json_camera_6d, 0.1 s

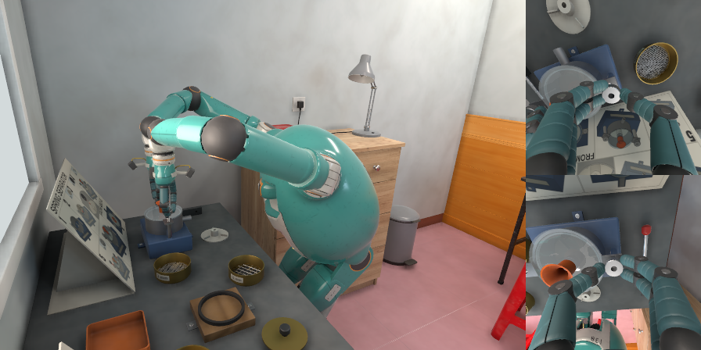R -352 71 1106, -2 94 33, -40 -31 86, 20, tips 0 -20 146, 12 18 147, -12 18 147. L -281 104 968, -2 95 32, 9 32 -94, 15, tips 0 16 144, 12 -15 145, -12 -17 146. Base. Camera 1348, 2 -95 -33
{"right": {"position": [-0.352, 0.071, 1.106], "rotation": [-0.914, 0.116, -0.388, -0.404, -0.307, 0.862], "gripper": 0.020, "thumb": [0.000, -0.020, 0.146], "index": [0.012, 0.018, 0.147], "middle": [-0.012, 0.018, 0.147]}, "left": {"position": [-0.281, 0.104, 0.968], "rotation": [0.996, -0.010, 0.091, 0.090, 0.324, -0.942], "gripper": 0.015, "thumb": [0.000, 0.016, 0.144], "index": [0.012, -0.015, 0.145], "middle": [-0.012, -0.017, 0.146]}, "base": [0.000, 0.000, 0.000]}

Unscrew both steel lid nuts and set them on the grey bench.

{"right": {"position": [-0.352, 0.071, 1.107], "rotation": [-0.631, 0.243, -0.737, -0.775, -0.223, 0.591], "gripper": 0.002, "thumb": [0.000, 0.006, 0.133], "index": [0.012, 0.000, 0.139], "middle": [-0.012, -0.001, 0.139]}, "left": {"position": [-0.263, 0.110, 0.944], "rotation": [0.997, -0.004, 0.075, 0.072, 0.324, -0.943], "gripper": 0.000, "thumb": [0.000, -0.015, 0.126], "index": [0.012, 0.009, 0.133], "middle": [-0.012, 0.010, 0.133]}, "base": [0.000, 0.000, 0.000]}
